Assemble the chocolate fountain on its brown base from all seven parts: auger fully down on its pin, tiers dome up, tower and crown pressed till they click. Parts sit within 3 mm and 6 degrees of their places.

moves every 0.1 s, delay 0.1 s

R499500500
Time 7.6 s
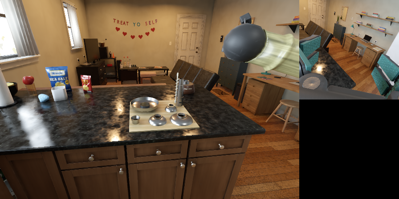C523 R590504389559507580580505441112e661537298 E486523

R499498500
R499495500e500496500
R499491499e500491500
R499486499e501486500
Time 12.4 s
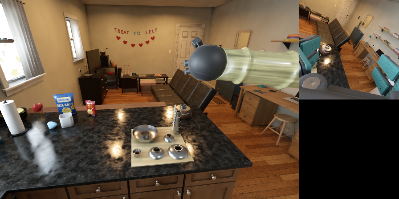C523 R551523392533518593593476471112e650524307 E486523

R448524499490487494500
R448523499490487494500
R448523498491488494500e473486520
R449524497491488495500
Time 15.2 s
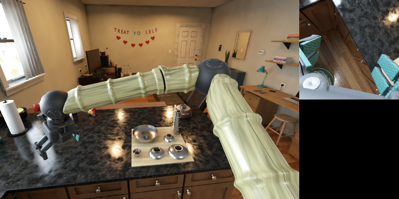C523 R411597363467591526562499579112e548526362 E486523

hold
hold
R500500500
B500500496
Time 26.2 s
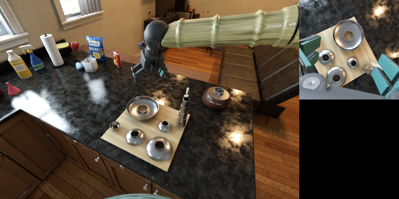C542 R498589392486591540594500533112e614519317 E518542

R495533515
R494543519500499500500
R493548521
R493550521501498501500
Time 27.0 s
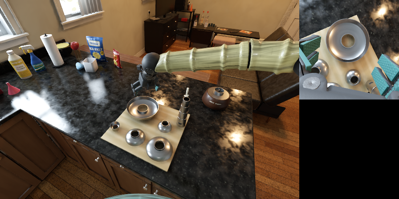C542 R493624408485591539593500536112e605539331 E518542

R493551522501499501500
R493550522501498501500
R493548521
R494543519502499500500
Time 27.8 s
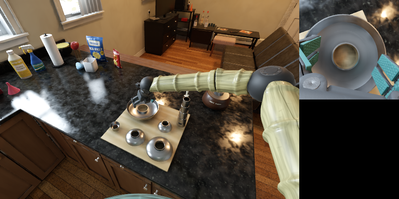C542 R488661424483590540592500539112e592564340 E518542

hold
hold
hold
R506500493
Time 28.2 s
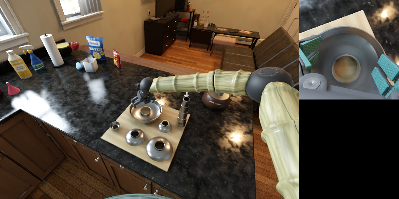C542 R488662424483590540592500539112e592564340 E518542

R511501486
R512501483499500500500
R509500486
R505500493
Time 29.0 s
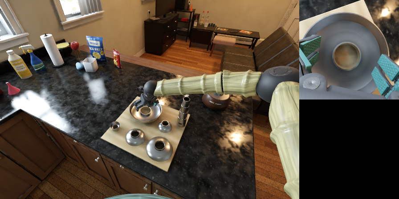C542 R493662417483590540592500539112e598563338 E518542

R498513504
R497519505
R497521505e495518503
R498518504
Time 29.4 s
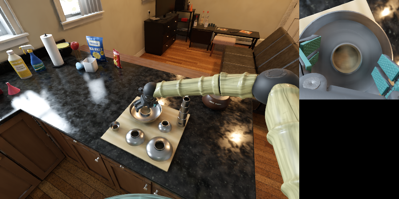C542 R492667419483590539592500539112e597566339 E518542

R499512502
R500506501
R500502500
hold
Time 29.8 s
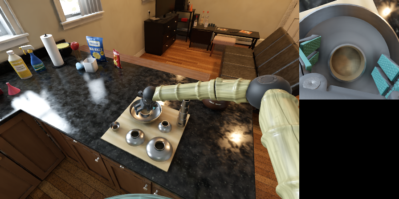C542 R492674420483590540592500539112e595571340 E518542

hold
R500499500500500500460
R500499500500500500460
R500500500500500500460
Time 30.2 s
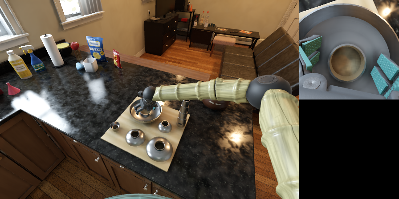C542 R492674420483590540592500539102e595571340 E518542

R500500500500500500460
R500501500500500500490
R500500500500500500490
R500499501500500500490
R501493504
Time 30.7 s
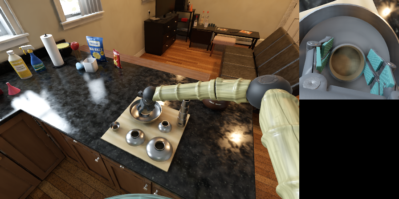C542 R492674420483590540592500539075e595571340 E518542

R504485508
R514477515500501500500
R525474520500502500500
R535474523500503500500
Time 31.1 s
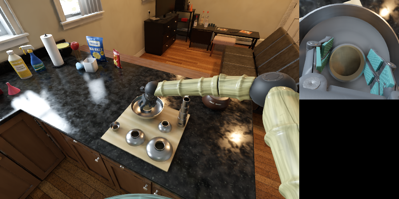C542 R496667425483590540592500538075e597568339 E518542

R541475523500504500500
R544477521500504500500
R545479519500505500500
R547480518500505500500
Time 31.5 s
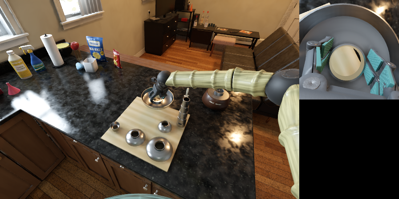C542 R515657435486590540594500533075e605563335 E518542

R548481517501505500500
R548483516501506500500
R549484514500506500500
R550485513500506500500
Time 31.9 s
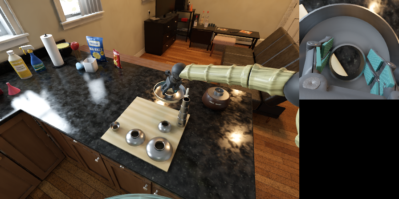C542 R536649442489590542597500525075e615560330 E518542

R550485513500506499500
R551487512500506499500
R551488512500506500500
R551489511500506500500e517503489
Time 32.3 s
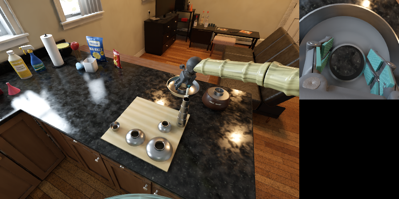C542 R561643448493590543599500515075e625558324 E518542

R551489510500506499500
R552491508500505499500
R552491507500505500500
R552494505500505500500
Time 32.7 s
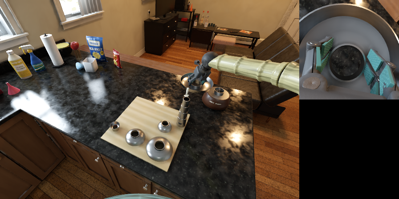C542 R582639451497590543600500508075e630558320 E518542

R553496504501505500500
R553499502501505500500
R553501500500504499500
R548505496500503499500
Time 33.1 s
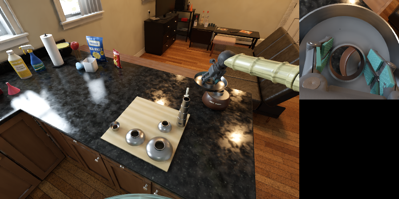C542 R605639453499590543600500501075e637560315 E518542

R541508493
R530509493500501500500
R519507494
R507503496
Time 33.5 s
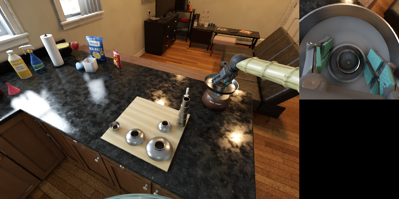C542 R621642450501590543600500499075e642563310 E518542

R501499498
hold
hold
R500499500
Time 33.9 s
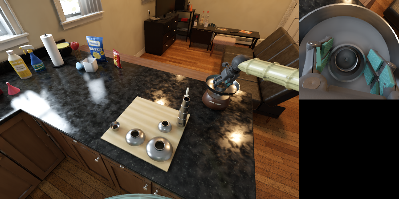C542 R623643450501590543600500499075e644564309 E518542

hold
R500501500
R500505500
R500507500
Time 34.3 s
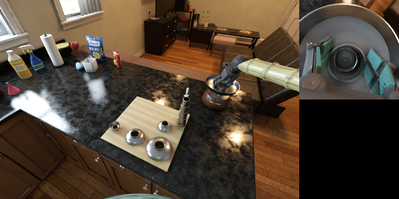C542 R623644450501590543600500499075e644564309 E518542

R500507500
R500507500
R499507500
R499508499
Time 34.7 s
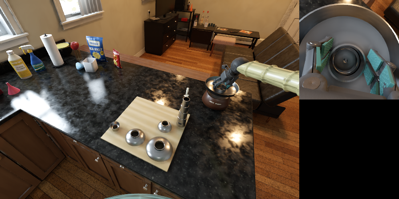C542 R623647450501590543600500499075e643566310 E518542

R499510499
R499511500
R499509500
R500507500
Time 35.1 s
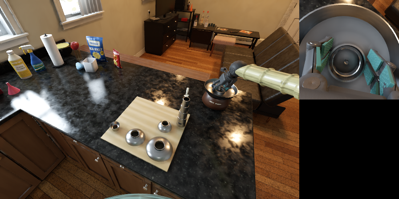C542 R623652450501590543600500499075e643568310 E518542

R499505499
R499504499
hold
R500500500
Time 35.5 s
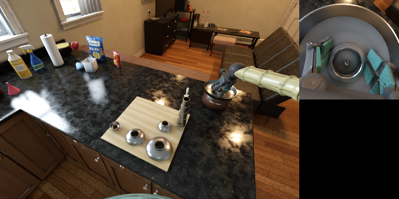C542 R623654450501590543600500499075e643569311 E518542

hold
hold
R499500500500500500526
hold
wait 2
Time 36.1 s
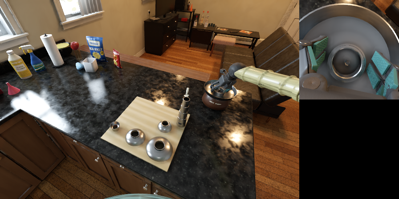C542 R623655450501590543600500499101e642570311 E518542

hold
R500500500
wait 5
R499499500
hold
R499499499
hold
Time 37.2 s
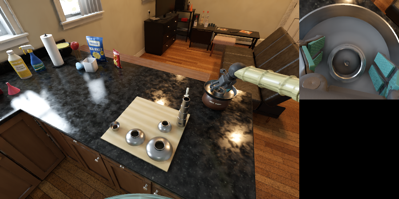C542 R623655450501590543600500499101e642570311 E518542

hold
R498490499
R495479496
R488468490
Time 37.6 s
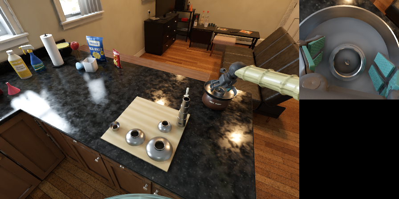C542 R622650449501590543600500499101e643567309 E518542

R481461483
R475460477
R470462474e511475484
R467466472
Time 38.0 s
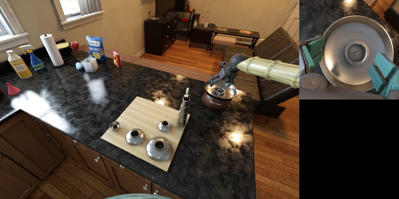C542 R614636442501590544600500498101e647558305 E518542

R465468471
R463470470498499500500
R461472470
R459474470
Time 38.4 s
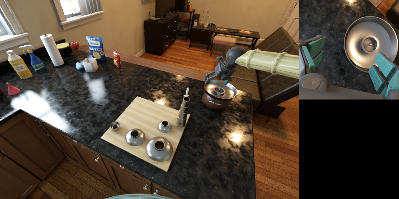C542 R598622429501590543600499499101e650547299 E518542

R459477470
R458479470
R455481471499499501500e495485499
R453485472e493489503
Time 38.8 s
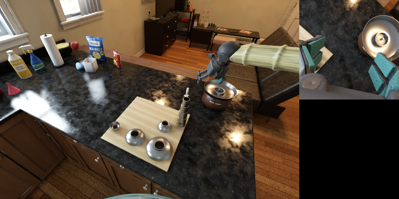C542 R580612416501590543600499499101e650538296 E518542

R452489475
R453496479
R456501485
R466506492499499500500
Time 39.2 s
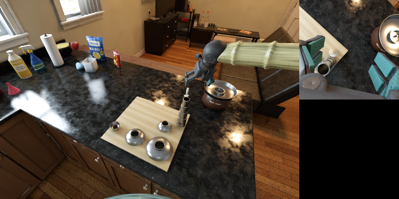C542 R560609406500590543600500500101e645532298 E518542

R478507498
R490505500
hold
hold
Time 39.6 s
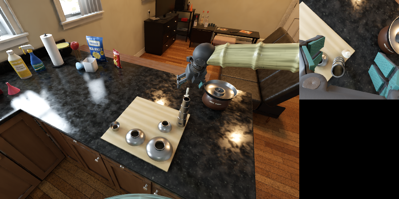C542 R552611405500591542600500500101e640531303 E518542

hold
R499507504500500500479
R500514509
R500519511
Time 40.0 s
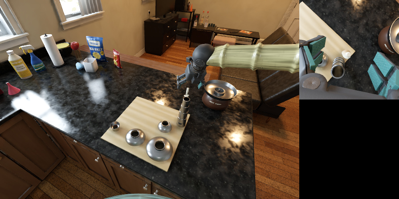C542 R552613406500591542600500500091e640532304 E518542

R500521511
R500519507
R500513504
R500507501
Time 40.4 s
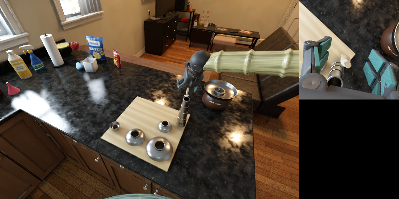C542 R553621410500591542600500500080e638536307 E518542

hold
hold
hold
R499499500500500500460
R499499500500500500460
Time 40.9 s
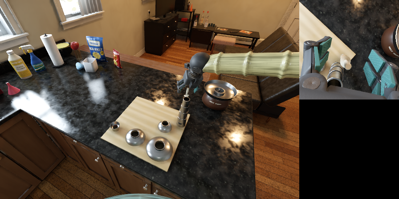C542 R553622410500591542600500500080e638537308 E518542

R500500500500500500460
R500500500500500500460
R500500500500500500460
hold
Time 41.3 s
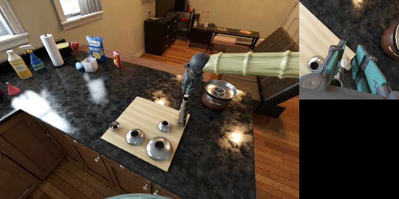C542 R553622410500591542600500500015e638537308 E518542

hold
hold
R499495500
R499485500
R502477501
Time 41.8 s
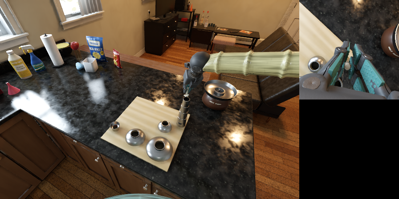C542 R553621410500591542600500500010e638537307 E518542

R506473503e503492494
R514471508e505493492
R526470515e507494490
R534469520
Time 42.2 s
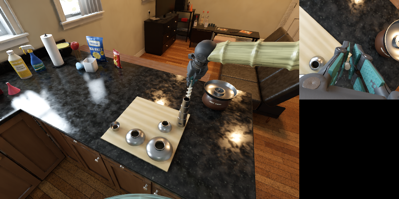C542 R557609413500591542600500500010e639533305 E518542

R538471522
R540473524
R541475525
R541478525
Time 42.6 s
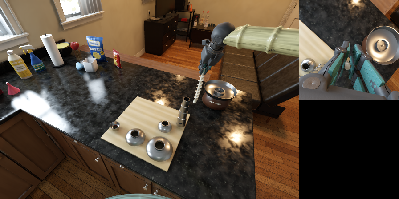C542 R575597423499591541600500500010e643531301 E518542

R543480525
R545482526
R544486526
R544490527
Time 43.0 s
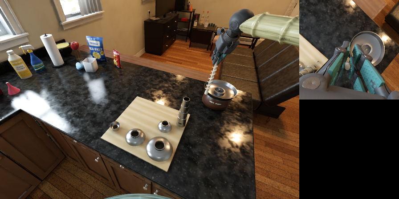C542 R594588434499591541600500500010e643532300 E518542

R545494527
R544499526
R541504524
R533507520
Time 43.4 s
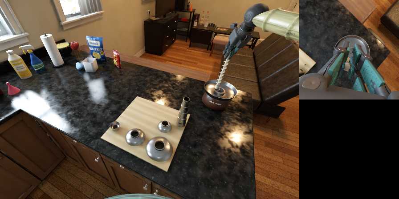C542 R614587446499591541600500501010e642536304 E518542

R522507514
R511505508
R503502502
hold
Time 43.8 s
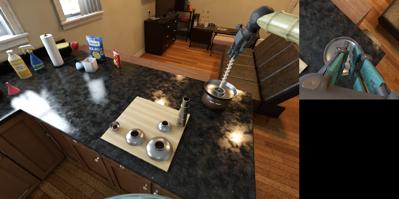C542 R623590451500591542600500500010e640540307 E518542

hold
hold
R500505501
R501510502
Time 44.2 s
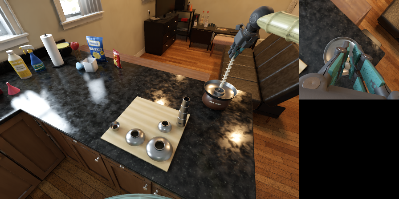C542 R623589451500591542600500500010e640540307 E518542

R500512501
R500510500
R499507499
R499505500
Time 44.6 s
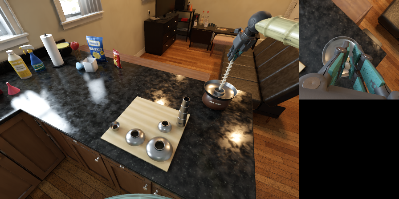C542 R623594451500591542600500500010e640542308 E518542

R499506500
R499507500
R499508500
R499508500
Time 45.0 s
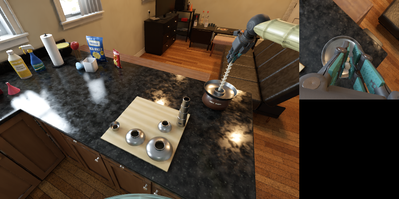C542 R623598451500591542600500500010e640544308 E518542

R499508499
R499506500
R499505500
R499504500
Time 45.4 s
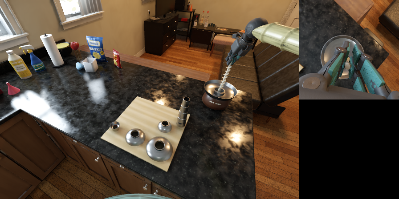C542 R623601451500591542600500500010e641545308 E518542

hold
hold
R500501500500499500538
hold
hold
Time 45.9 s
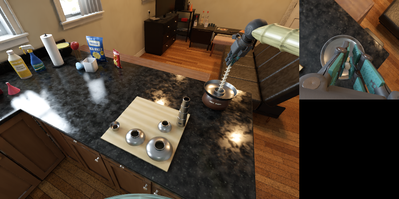C542 R623602451500591542600500501010e641546308 E518542

hold
hold
hold
R499499500
